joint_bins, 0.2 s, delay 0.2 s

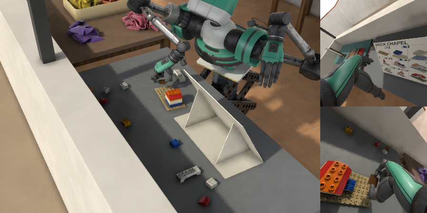R joints 144 29 -116 136 -97 92 -40, 413 -96 61, -1 -2 -100, 78 -63 0, 16, tips 17 25 107, 17 67 108, 7 45 63, -10 43 55, -22 42 50. L joints 53 93 20 116 87 -114 43, 390 422 338, 0 0 -100, -91 -42 0, 96, tips 15 12 123, 21 -106 124, 4 -106 125, -13 -107 122, -28 -104 102. Torso joints 111. Base. Camera 1584 971 1189, -57 -53 -63, -68 73 0

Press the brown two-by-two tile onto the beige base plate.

123 123 124 129 119 125 131 2 128 128 128 128 128 128 128 128 128 128 128 128 128 128 128 128 128 128 128 128 128 128 255 128 128 128 128 128 128 128 128 128 128 128 128 128 128 128 128 128 128 128
